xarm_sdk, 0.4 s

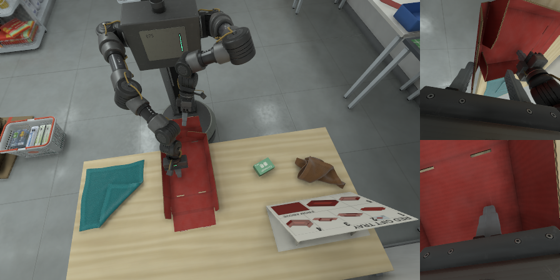R 705 -31 17, 31 0 -95, 0 -100 0, 0. L 469 34 146, 48 -26 -84, 87 1 50, 60. Base. Camera 1033 97 995, -45 5 -89, 15 99 -2
right.set_servo_cartesian([705.5, -31.1, 17.2, -179.9, -18.3, -0.1])
right.set_gripper_position(0)
left.set_servo_cartesian([468.8, 33.8, 145.9, 149.2, 13.1, 83.0])
left.set_gripper_position(464)
base.move(0.0, 0.0, 0.0)

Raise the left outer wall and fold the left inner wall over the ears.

right.set_servo_cartesian([705.7, -31.0, 7.1, -179.9, -17.8, -0.1])
left.set_servo_cartesian([469.7, 33.7, 137.3, 148.6, 12.9, 82.8])
left.set_gripper_position(379)
base.move(0.1, 0.0, 0.0)
